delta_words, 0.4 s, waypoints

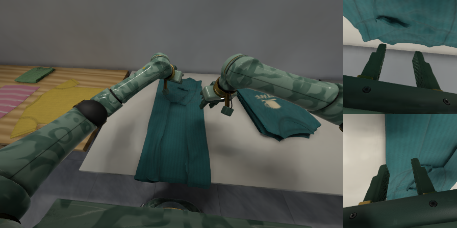R 154 367 337, -14 95 28, -97 -8 -21, 36. L 28 379 536, 33 73 60, -89 3 46, 43. Base. Camera 488, 0 78 62, 100 0 0

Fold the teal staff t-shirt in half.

R right 33 down 6 away 85 tipaway 10 ccw 6 tipright 1 open 2 L left 74 down 1 away 5 tipnear 1 cw 3 tipleft 2 B500500500
